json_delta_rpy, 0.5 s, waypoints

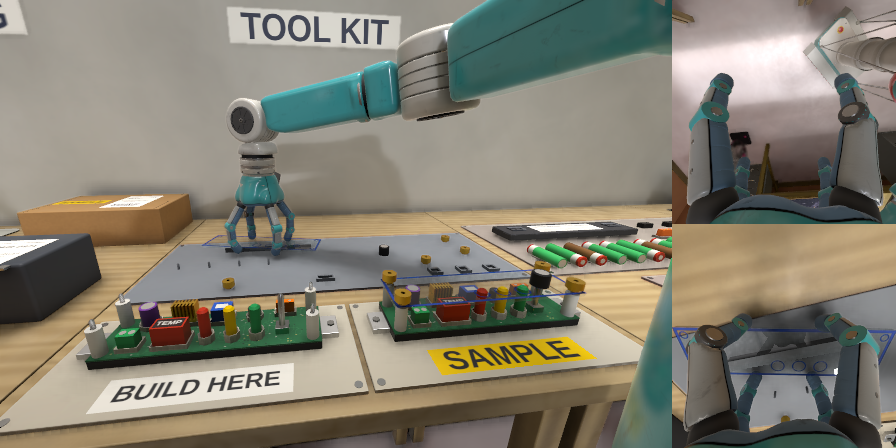R 591 -330 870, 1 0 -100, -99 12 -1, 87, tips 0 -52 124, 51 0 123, 0 49 123, -48 0 123. L 311 398 1148, 0 0 -100, 0 -100 0, 126, tips 0 73 123, 73 0 123, 0 -73 123, -73 0 123. Base. Head -46 17. Camera 142 -67 1058, 67 -69 -29, -72 -70 0

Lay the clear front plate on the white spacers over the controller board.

{"right": {"position": {"x": -1.9, "y": 1.9, "z": 26.8}, "rotation": {"roll": 0.0, "pitch": 0.1, "yaw": 0.5}, "grip": 0.57, "thumb": {"thumb_x": 0.0, "thumb_y": 4.0, "thumb_z": 0.2}, "index": {"index_x": -10.6, "index_y": 0.0, "index_z": -0.5}, "middle": {"middle_x": 0.0, "middle_y": -9.3, "middle_z": -0.2}, "ring": {"ring_x": 8.9, "ring_y": 0.0, "ring_z": -0.2}}}
